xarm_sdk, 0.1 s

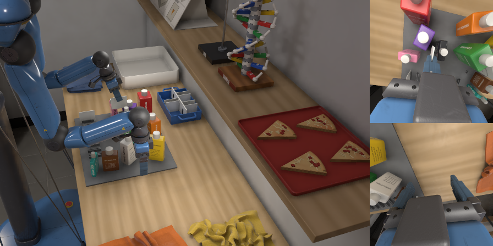R 439 -299 152, 0 0 -100, 0 -100 0, 94. L 410 151 178, 29 2 -96, 7 -100 0, 2. Base. Camera 282 -1353 1133, 24 77 -59, 96 -27 4
right.set_servo_cartesian([438.6, -298.6, 152.1, 180.0, 0.0, 0.0])
right.set_gripper_position(850)
left.set_servo_cartesian([410.0, 150.7, 177.9, -179.8, -16.8, 3.9])
left.set_gripper_position(16)
base.move(0.0, 0.0, 0.0)

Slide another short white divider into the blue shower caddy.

right.set_servo_cartesian([438.8, -298.8, 152.1, 180.0, 0.0, 0.0])
left.set_servo_cartesian([462.2, 151.6, 182.9, -179.8, -17.0, 3.9])
left.set_gripper_position(0)
base.move(0.0, 0.2, 0.0)
